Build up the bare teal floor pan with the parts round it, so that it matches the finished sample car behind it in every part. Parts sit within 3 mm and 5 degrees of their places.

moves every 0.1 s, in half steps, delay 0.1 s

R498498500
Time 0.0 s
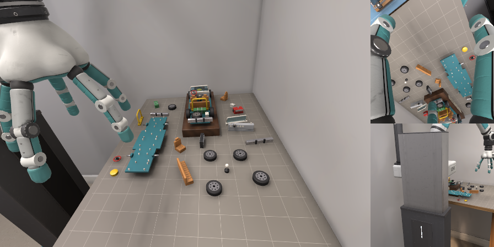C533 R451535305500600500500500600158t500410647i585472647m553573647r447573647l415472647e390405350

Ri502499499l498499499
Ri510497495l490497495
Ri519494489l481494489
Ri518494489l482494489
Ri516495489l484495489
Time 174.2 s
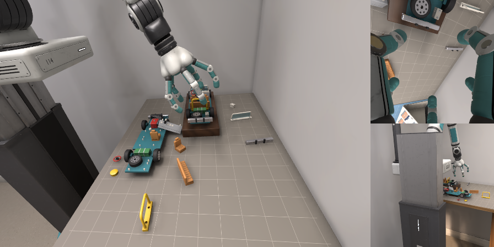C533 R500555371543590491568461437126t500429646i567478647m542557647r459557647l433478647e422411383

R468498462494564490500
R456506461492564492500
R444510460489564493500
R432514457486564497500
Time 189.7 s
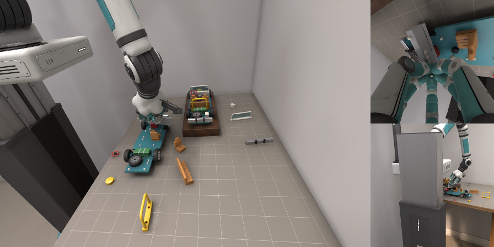C533 R459577382484583554402494481004t500489643i510497643m506507643r494507643l491497644e436429362

R461510491506510475500l512505492
R467512492501508480500
R471514493499504485500
R482518498500502492500t500506497
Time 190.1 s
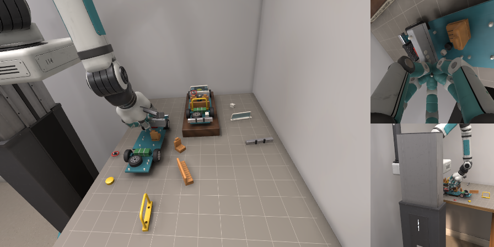C533 R452579380504581559402513488004t500489643i510497643m506508643r494507643l491497644e431429354

R492520500
R498512501
Rm493491493r508491492
R498498500
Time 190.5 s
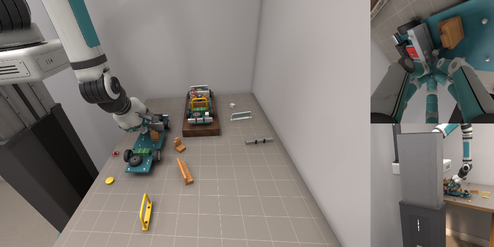C533 R450583380507581559402517489004t500489644i510497643m506508643r494507643l491497644e432431351

hold
hold
R498500501499496498500
R498500501497494495500l512505491
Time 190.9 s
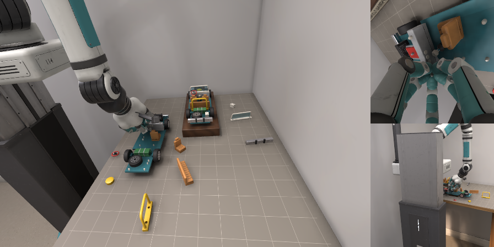C533 R450583380507581558402517489004t500489644i510497643m506507643r495507643l491497644e432431351

R498502501
R498504500499500498500
R498506500r507491493l512504492
R498506500
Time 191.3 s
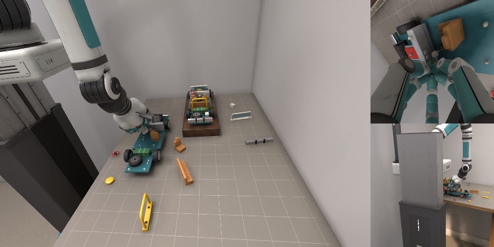C533 R450584380508581557403519487004t500489644i510497643m506507643r495507643l491497643e433432351

R500506500
R500506500
hold
hold
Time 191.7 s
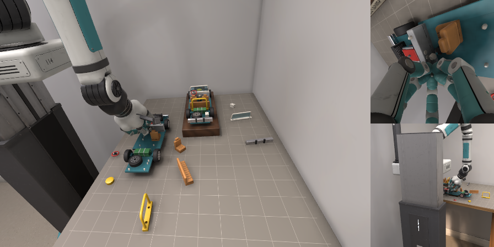C533 R450585380508581557403519487004t500489644i510497643m506507643r495507643l491497643e433433351

Rt500504497i491504495m495493495r505493495l509504494
Rt500502499i497501498m498498498r502498498l503501498
R498498500t500499500i501500500m500501500r500501500l499500500
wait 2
R497494497
R497490495
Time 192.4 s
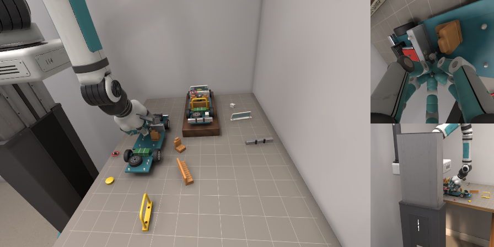C533 R450585380508581557403519487007t500487644i512496644m507509644r494509644l489496644e433433351

R496486491i499500499r501499499l501500499
R495482486m499499499l502500499
R495478485t500501499i498501499m499498499
R494476480498500500500t500499499i500500499m500500499r500500499l500500499
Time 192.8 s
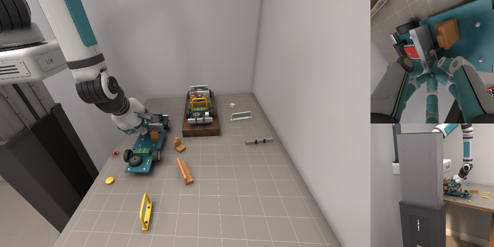C533 R449582377508582557403519487007t500487644i512496644m507509643r494509644l489496644e431431350

R488478466492494498500t500495500i504499500m503504500r497504500l496499500
R479482450484486496500t500489501i510497501m507509501r493509501l489497501
R473486434474472496500t500490502i510497502m507509502r493509502l489497502
R468490427468462496500i508497503m505507503r495508503l492498503
